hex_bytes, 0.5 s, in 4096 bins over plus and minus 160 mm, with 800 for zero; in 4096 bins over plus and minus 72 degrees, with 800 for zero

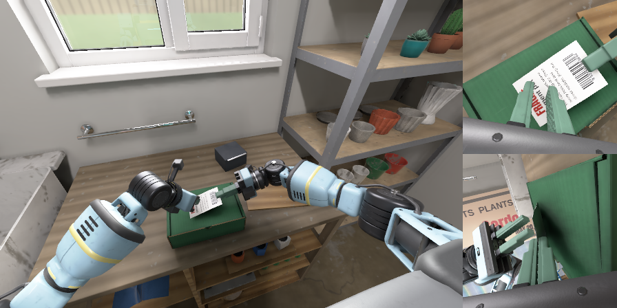R -40 511 405, -93 27 -26, 26 96 7, 0. L -125 505 384, 28 82 50, 88 0 -48, 18. Base. Camera 626, 0 63 78, 100 0 0

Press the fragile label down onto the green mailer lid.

7FF8ED80F800800800E17740831949800800800D6E800800800
